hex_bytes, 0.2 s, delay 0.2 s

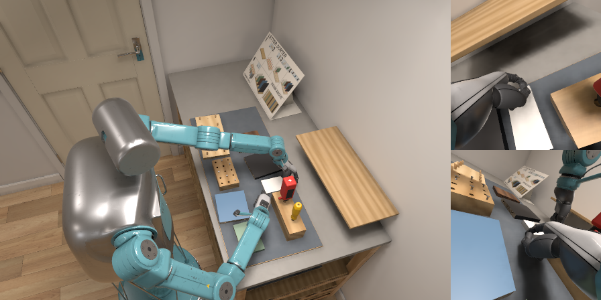R 146 1217 673, -7 95 30, 50 -22 84, 0, tips 33 79 94, 29 110 121, 5 40 64. L 256 1177 761, -23 90 -36, -84 -37 -39, 0, tips 33 -78 94, 28 -110 121, 5 -40 64. Base. Camera 1219, 0 78 63, 100 0 0

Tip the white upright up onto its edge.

7E081D7F4800800800FFF8008008008008008008008008007F383080D800800800FFF800800800800800800800800800800800800
